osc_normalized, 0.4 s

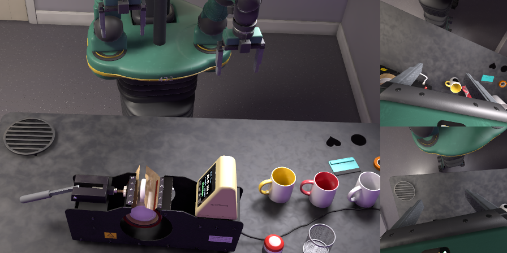R 342 -168 434, 0 0 -100, 0 100 0, 110. L 509 171 390, 0 0 -100, 0 100 0, 110. Base. Camera 1877 -302 1636, -67 16 -73, 18 98 6

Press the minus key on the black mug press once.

[-0.006, 0.004, 0.002, 0.000, 0.000, 0.000, -1.00, -0.004, 0.004, -0.001, 0.000, 0.000, 0.000, -1.00, 0.222, -0.056, 0.167]
